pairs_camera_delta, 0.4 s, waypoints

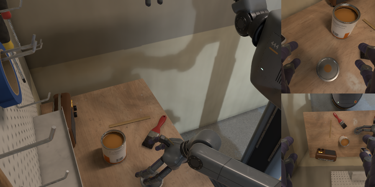R 13 -372 930, 0 74 68, 38 63 -68, 151, tips 22 -87 176, 22 87 176, -22 87 176, -22 -87 176. L 34 260 994, -67 36 65, 32 -64 70, 136, tips 22 77 176, 22 -77 176, -22 -77 176, -22 77 176. Camera 1009, 0 -74 -68

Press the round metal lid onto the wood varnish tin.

R: position x=+0 y=+0 z=+0 | L: position x=+2 y=+49 z=+46 grip=-22 thumb thumb_x=+0 thumb_y=-10 thumb_z=+0 index index_x=+0 index_y=+13 index_z=+0 middle middle_x=+0 middle_y=+13 middle_z=+0 ring ring_x=+0 ring_y=-13 ring_z=+0
